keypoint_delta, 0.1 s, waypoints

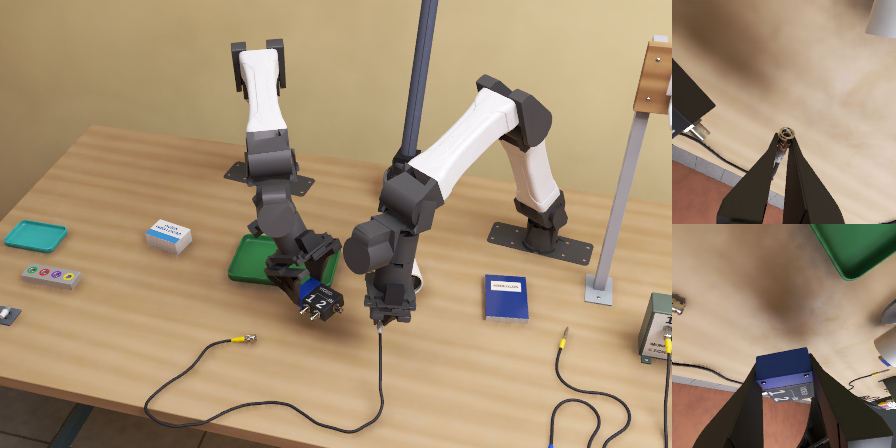R -79 958 1000, 40 86 -30, 68 -6 73, 49. L 49 974 944, -15 96 -22, 99 16 0, 13. Camera 1042, -2 63 78, 100 3 0

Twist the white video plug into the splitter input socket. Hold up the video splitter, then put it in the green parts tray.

R499491507507501510498497490 L492491499498498499517503499
